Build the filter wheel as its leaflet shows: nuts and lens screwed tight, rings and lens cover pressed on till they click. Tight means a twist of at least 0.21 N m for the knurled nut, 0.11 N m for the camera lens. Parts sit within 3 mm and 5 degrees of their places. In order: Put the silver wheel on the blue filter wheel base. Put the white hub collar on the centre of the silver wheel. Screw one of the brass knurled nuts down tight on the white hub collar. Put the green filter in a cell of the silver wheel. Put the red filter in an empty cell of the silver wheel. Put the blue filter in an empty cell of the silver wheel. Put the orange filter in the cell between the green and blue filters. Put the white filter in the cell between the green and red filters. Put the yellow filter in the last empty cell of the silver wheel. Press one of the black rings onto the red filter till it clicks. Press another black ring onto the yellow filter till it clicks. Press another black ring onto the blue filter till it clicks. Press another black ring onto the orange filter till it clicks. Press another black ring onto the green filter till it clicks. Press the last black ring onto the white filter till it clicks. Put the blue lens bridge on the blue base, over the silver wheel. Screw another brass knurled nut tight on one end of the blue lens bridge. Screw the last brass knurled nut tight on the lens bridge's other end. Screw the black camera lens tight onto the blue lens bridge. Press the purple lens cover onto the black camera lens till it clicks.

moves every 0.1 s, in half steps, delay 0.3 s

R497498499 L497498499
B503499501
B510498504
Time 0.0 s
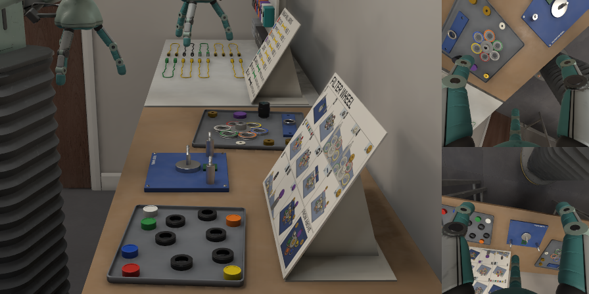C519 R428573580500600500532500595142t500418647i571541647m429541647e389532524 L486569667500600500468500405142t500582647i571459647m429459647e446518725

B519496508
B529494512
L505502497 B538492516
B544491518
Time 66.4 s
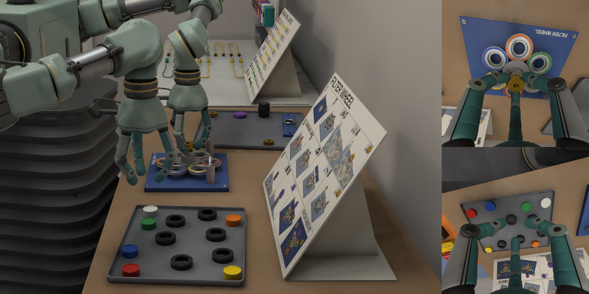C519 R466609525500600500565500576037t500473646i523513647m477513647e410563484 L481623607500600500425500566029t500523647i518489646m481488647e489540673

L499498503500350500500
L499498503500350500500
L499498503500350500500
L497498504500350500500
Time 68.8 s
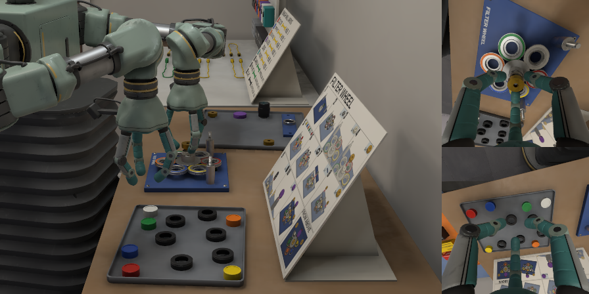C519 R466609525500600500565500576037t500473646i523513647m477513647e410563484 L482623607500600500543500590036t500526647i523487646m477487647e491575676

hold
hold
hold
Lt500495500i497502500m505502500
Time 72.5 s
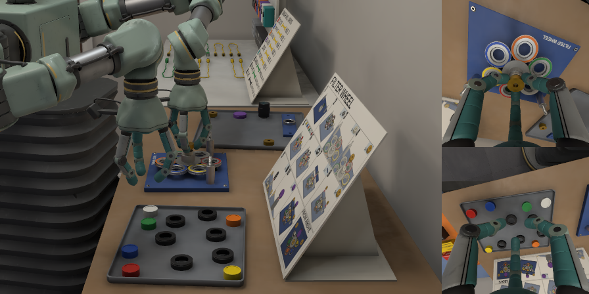C519 R466609525500600500565500576037t500473646i523513647m477513647e410563484 L482623608500600500435500576023t500521647i516490646m483490646e489540673

hold
hold
Lt500492497i492507496m510506496
L496496502500490500500t500499500i499500500m501500500
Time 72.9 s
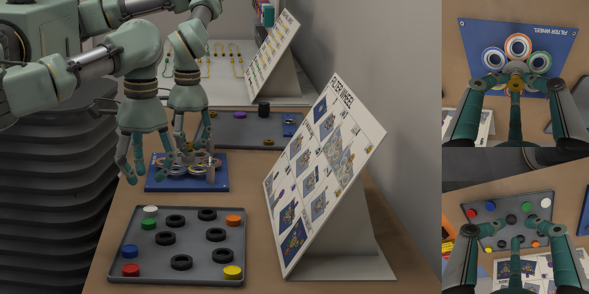C519 R466609525500600500565500576037t500473646i523513647m477513647e410563484 L482623607500600500442500582023t500521647i516490646m484490646e488539673

L496496502500454500500t500501500i501499500m499499500
L496498502500410500500t500503500i502499500m498499500
L496498502498376501500t500504499i503498499m497499499
L496498502498362501500
L497498504499358503500i502499500m498500499
L497496504501358502500
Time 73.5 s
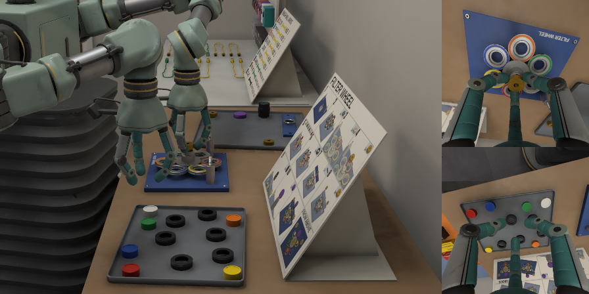C519 R466609525500600500565500576037t500473646i523513647m477513647e410563484 L482623607500600500421500561029t500524647i518489646m481488647e489541674

L499498503501356502500m499500500e507532505
L499498503500356500500m498500500
L499498503500356500500i501500500
L497498504500358500500
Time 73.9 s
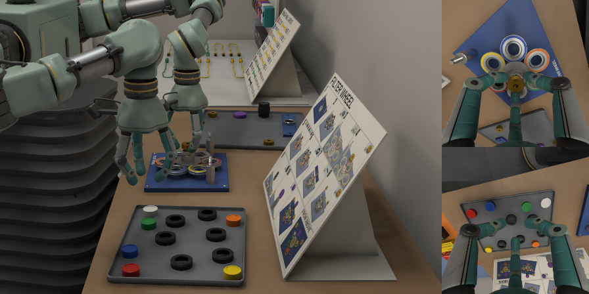C519 R466609525500600500565500576037t500473646i523513647m477513647e410563484 L481623607500600500401499485034t500526646i521488646m479488646e490545675

L496498502500358500500m500499500
L496498502500358500500
L499498503500356500500i501499500
L499498503500356500500
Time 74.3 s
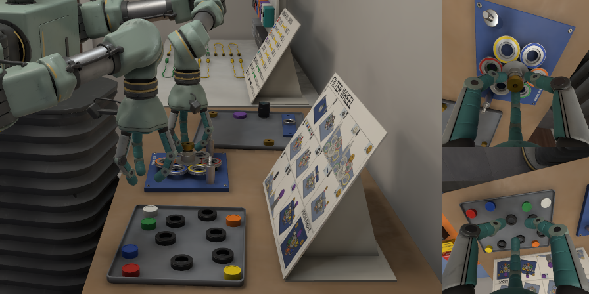C519 R466609525500600500565500576037t500473646i523513647m477513647e410563484 L482623607500600499443499418035t500526646i521488646m477488646e491549676

L499498503500356500500
L497498504501358502500e504542503
L498496501500358500500
L498498501500358500500
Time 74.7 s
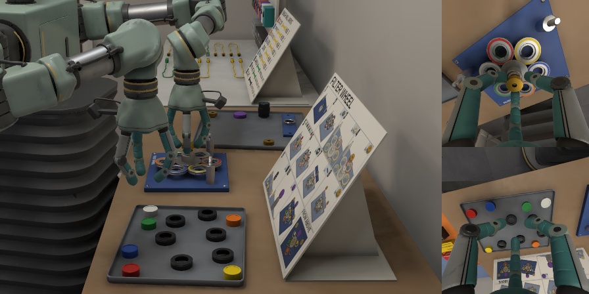C519 R466609525500600500565500576037t500473646i523513647m477513647e410563484 L482623607500600499521499402036t500526646i522487646m478487646e491554677

L498498501500356500500
L497498504500356500500
L497498504500356500500
L497498504500358500500
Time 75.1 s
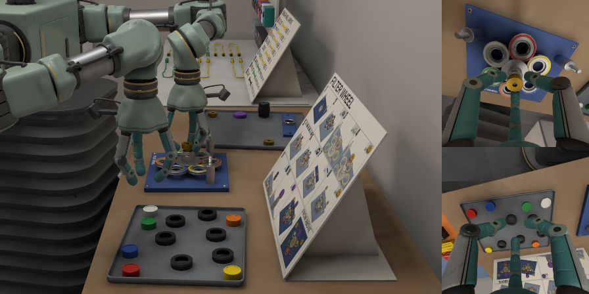C519 R466609525500600500565500576037t500473646i523513647m477513647e410563484 L482623607500600500591500458036t500526646i522487646m478487646e492561677

L496498502501358502500
L498498501501358502500e497550495
L498498501500358500500
L499498503500358500500
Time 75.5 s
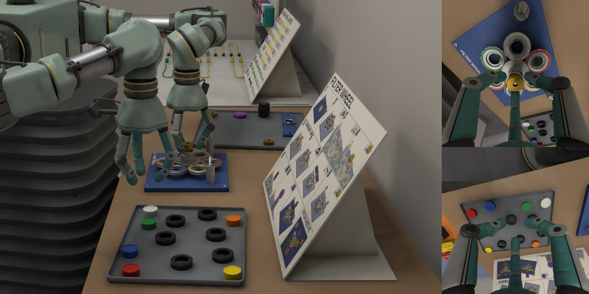C519 R466609525500600500565500576037t500473646i523513647m477513647e410563484 L482623607500600500596500528036t500526646i522487646m478487646e492568677

L497498504500356500500
L499498503500364500500
L498498501500402500500
L498498501
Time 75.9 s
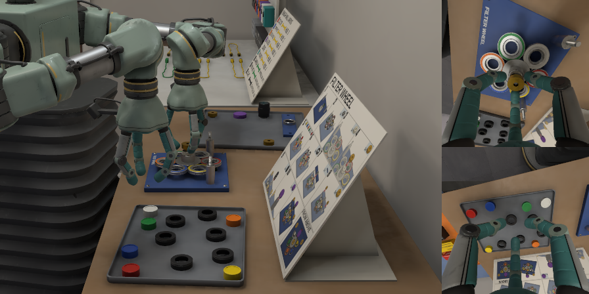C519 R466609525500600500565500576037t500473646i523513647m477513647e410563484 L482623607500600500546500589036t500526646i522487646m478487646e491575676

L496498502500482500500
hold
hold
L499498503
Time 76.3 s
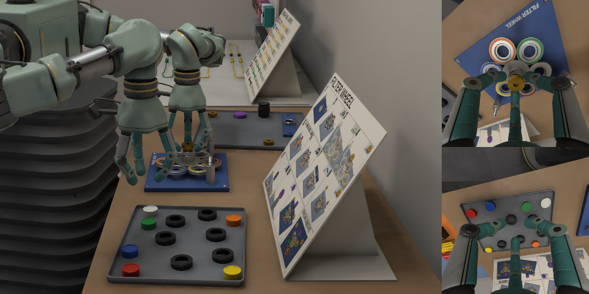C519 R466609525500600500565500576037t500473646i523513647m477513647e410563484 L482623607500600500494500600036t500526646i522487646m478487646e490579676

hold
hold
L500498504
hold
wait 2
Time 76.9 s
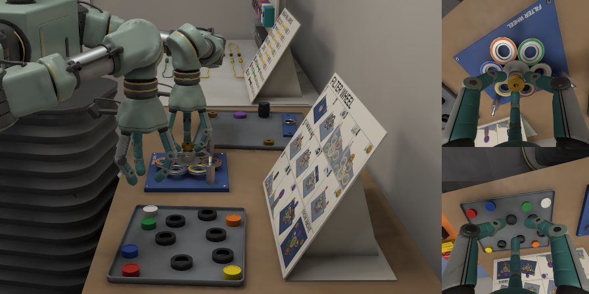C519 R466609525500600500565500576037t500473646i523513647m477513647e410563484 L482623607500600500494500600036t500526646i522487646m478487646e490579676

Lt500497500i498502500m503502500
L498498501500502500500t500496500i497502500
Lm503502500
L499498503500510500500t500496500i497502500m504502500
L497496504500548500500t500496500i497502500m504502500
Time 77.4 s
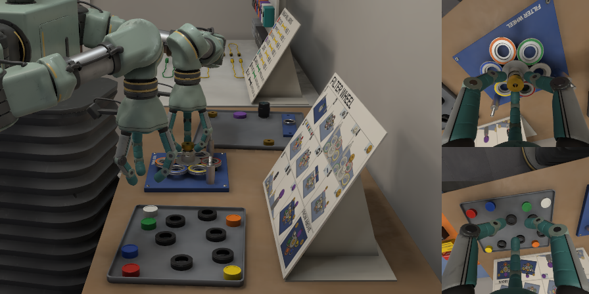C519 R466609525500600500565500576037t500473646i523513647m477513647e410563484 L482623608500600500494500600032t500524646i521488646m480488646e490579676

L499496503499594498500t500501500i497502500m504502500
L498498501499630498500t500498499i498501499m503502499
L499498503499646498500t500492497i491506496m510506495
L497498504500650500500t500485494i484510491m516509491e504462503
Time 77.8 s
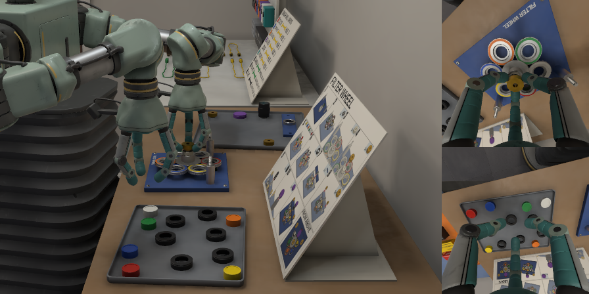C519 R466609525500600500565500576037t500473646i523513647m477513647e410563484 L482623608500600500516500599027t500522647i519489647m482489647e491577676

L497498504500652500500t500484493i482512490m519509490
L497498504500654500500t500486493
L497496504500654500500i484513490
L497496504500654500500m518508490
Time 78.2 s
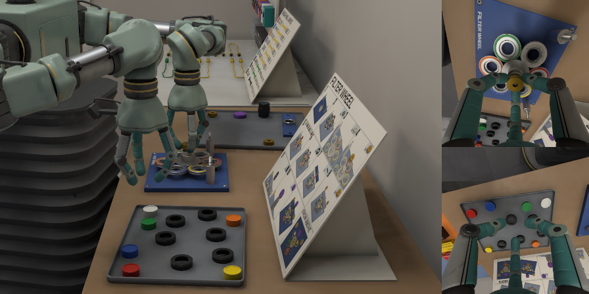C519 R466609525500600500565500576037t500473646i523513647m477513647e410563484 L482623607500600500584500554024t500520646i517489646m483491646e492570677

L499496503500652500500
L499496503500654500500
L499496503497654499500
L499496503497654499500
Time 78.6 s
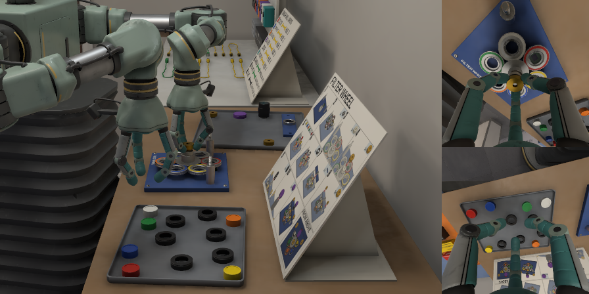C519 R466609525500600500565500576037t500473646i523513647m477513647e410563484 L482624607500600500595500469024t500520646i517489646m483491646e492562677

L499496503497652499500
L499496503499652498500
L499496503499654498500
L501496502499654498500
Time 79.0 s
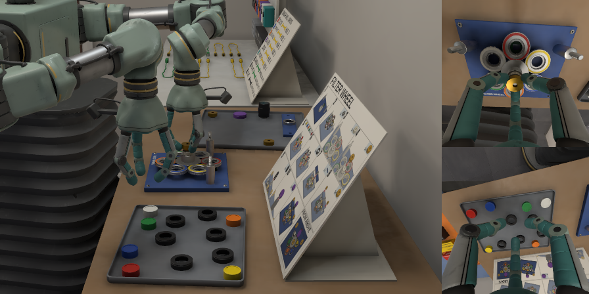C519 R466609525500600500565500576037t500473646i523513647m477513647e410563484 L481624608500600499537500407024t500520646i518489646m483490646e491555677

L501496502499654498500
L500496500499654498500
L500496500499654498500
L500496500499654498500
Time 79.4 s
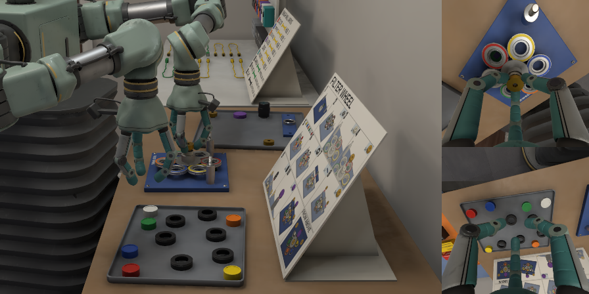C519 R466609525500600500565500576037t500473646i523513647m477513647e410563484 L481624608500600500443500418024t500520646i518490646m483490646e491549676

L500496500500654500500e496482493
L498496501500654500500
L498496501499654498500
L497496499499654498500
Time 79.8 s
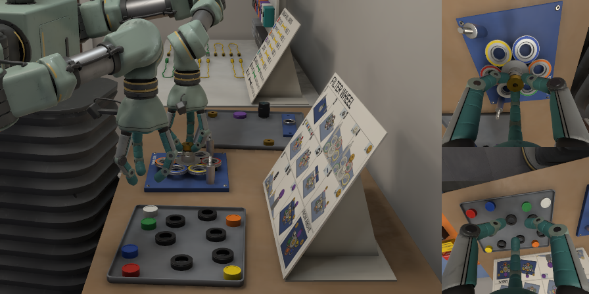C519 R466609525500600500565500576037t500473646i523513647m477513647e410563484 L482624608500600500402500480024t500520646i518490646m484490646e490544675

L497496499499646498500
L497496499500604500500
L498496501500558500500
hold
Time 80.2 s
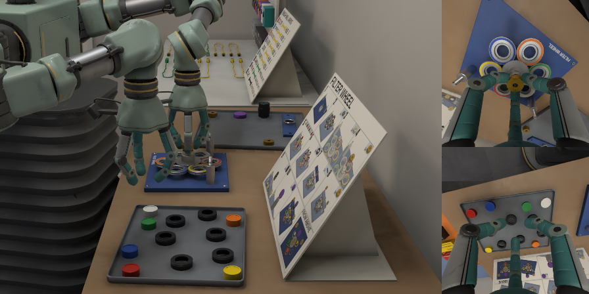C519 R466609525500600500565500576037t500473646i523513647m477513647e410563484 L482624608500600500422500562024t500520646i518490646m484490646e489541674

hold
hold
hold
L496496502500498500500t500493497i491506496m509504496
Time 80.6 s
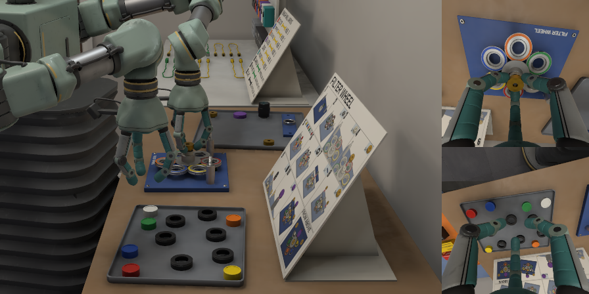C519 R466609525500600500565500576037t500473646i523513647m477513647e410563484 L482624608500600500440500580024t500520646i518491646m484490646e489540674

L496496502500490500500t500499500i499500500m501500500
L496496502500450500500t500501500i501499500m499499500
L496496502500406500500t500503500i502499500m498499500
L498496501498370501500i502498499m498499499
L499498503498356501500i502499500
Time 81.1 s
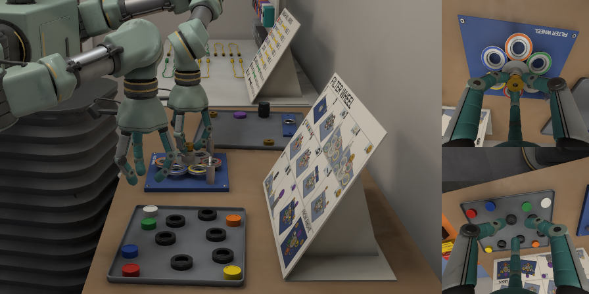C519 R466609525500600500565500576037t500473646i523513647m477513647e410563484 L482624608500600500434500575027t500522646i519490646m483489646e489540674

L499498503500350500500
L499498503500350500500
L497498504501348502500t500501500i501499500m498500500
L497498504500348500500
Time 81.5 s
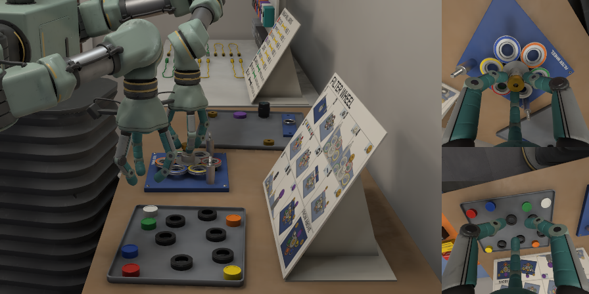C519 R466609525500600500565500576037t500473646i523513647m477513647e410563484 L482623607500600500400500498031t500524646i521489646m481488646e489543675

L497498504500348500500m498500501
L496498502500350500500m498499501
L498498501500350500500t500501501i501499501e506540504
L498498501500348500500t500501500
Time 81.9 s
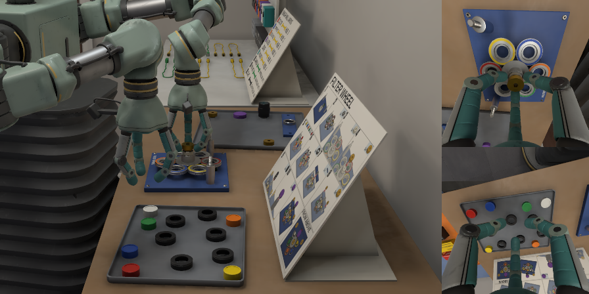C519 R466609525500600500565500576037t500473646i523513647m477513647e410563484 L482623608500600500429500430033t500525646i522488646m479488646e490547676

L499498503500348500500t500501500
L499498503500348500500
L497498504500348500500
L497498504500356500500
